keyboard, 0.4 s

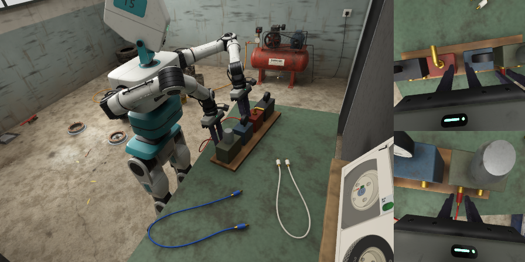R 26 803 960, 17 98 -12, -60 0 -80, 34. L 175 733 1061, 17 98 -13, -60 0 -80, 34. Base. Camera 853, -7 60 80, 99 11 0

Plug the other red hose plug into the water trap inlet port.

R> a14 r50 s1 q2 L> r7
